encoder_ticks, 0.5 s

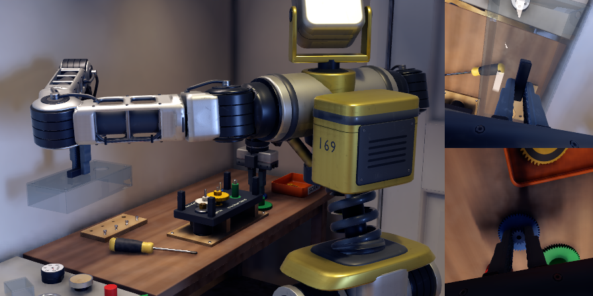R joints 76 25 -94 55 -95 75 -84, 570 -202 21, 0 0 -100, -90 -43 0, 18. L joints 84 70 -75 101 -90 100 -29, 425 367 204, 0 0 -100, 87 50 0, 13. Torso joints 379. Base. Camera -969 861 600, 83 -51 -24, -52 -85 0
2917,2328,982,2668,968,2904,1089,18,3006,2844,1193,3196,1023,3181,1713,13,379,0,0,2048

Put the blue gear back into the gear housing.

2964,2356,991,2759,975,2955,1145,0,3007,2844,1193,3197,1023,3182,1714,0,379,0,0,2048
